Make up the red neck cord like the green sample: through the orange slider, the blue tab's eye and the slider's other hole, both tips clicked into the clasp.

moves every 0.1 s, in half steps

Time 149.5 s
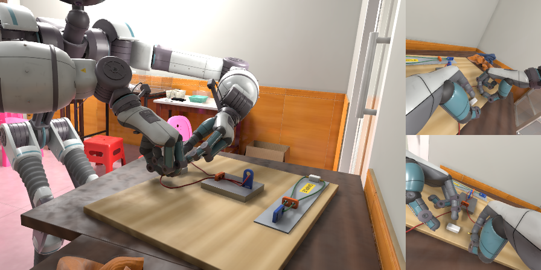C514 R482571426515599508577493437000t524547633i528566635m509556579e347517395 L496563446425556464457500590015t522467653i523417655m508446593e537517602

R500502502511496493500 L498504498500486500500
R500502500510496495500 L500506498502484500500
R500504502510496495500 L500504498502486500500e505442490
R498502500511496493500 L496500500500488500500e503450492
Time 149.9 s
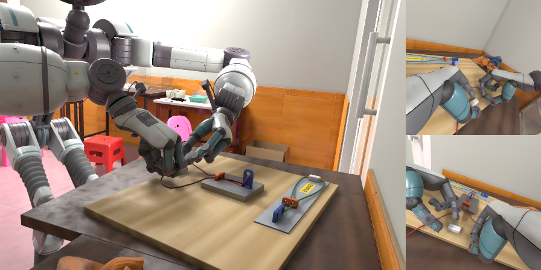C514 R483572427519597515579494439000t524547633i528566635m509556579e343518395 L496563445429556457448500586015t522467653i523417655m508446593e538507601

R500502500511496493500 L494504502500488500500e500478496
R500500500511496493500 L496502500500488500500e500498504
R500502502510496495500 L498504498500486500500e499524512
R500502502508496495500 L498502496500482500500e495562518
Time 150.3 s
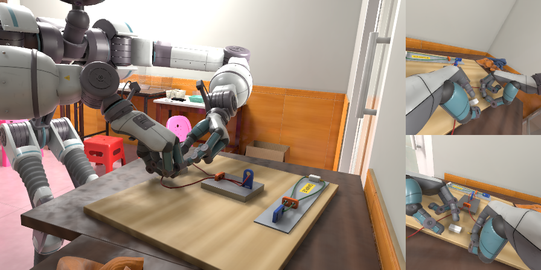C514 R483572427522595522580495440000t524547633i528566635m509556579e339519396 L495564445433556451441500581015t522467653i523417655m508446593e537506601

R502502502508496495500 L500502496500478498500e491584519
R502502500508496495500 L500504496500476500500e490580521
R500502500508496495500 L500502496498476500500e489566509
R498502500508496495500 L496504496498476500500e492552505
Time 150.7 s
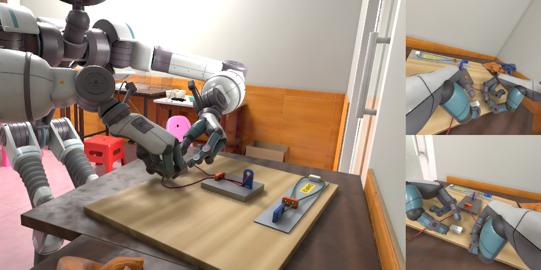C514 R483572427525593528582495442000t524547633i528566635m509556579e337520396 L495565444442556441429500570015t522467653i523417655m508446593e536521605

R500500500506498496500 L494506494500472500500
L492508493500462500500
L492512493498464500500
R500502500 L496520496498478500500
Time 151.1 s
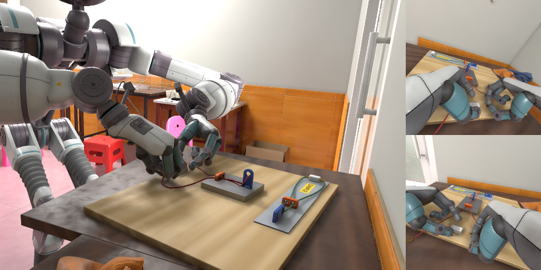C514 R483572427526592530582496443000t524547633i528566635m509556579e336520396 L495567442456556429415500553015t522467653i523417655m508446593e533534604

L498522496498492500500
L498522498
L498514500500498500500
L500508500
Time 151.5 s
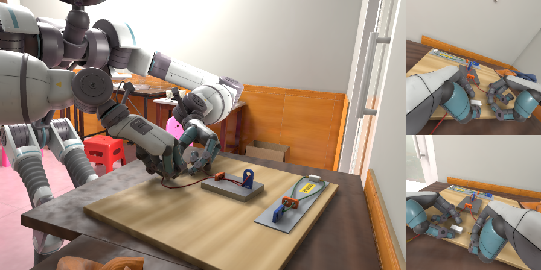C514 R483572428526592530582496443000t524547633i528566635m509556579e336520396 L494570442458555428414500551015t523467653i523417655m508446593e532538603

hold
Lt497501500
Li499499500
Lt496501501
L500504500t498498500i500502500
L500500500t498496500i500504500
Lt498495500
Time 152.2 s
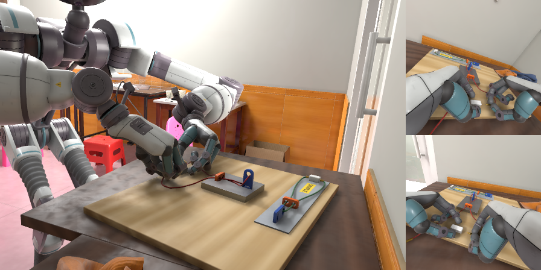C514 R483572427526592530582496443000t524547633i528566635m509556579e336520396 L494570442458555428414500551013t523466653i523419655m508446593e532539603

R500500500 L500500500i500504500
Lt498495500i500504500
L500500500t498495499i500504500
Lt498495499i500504500
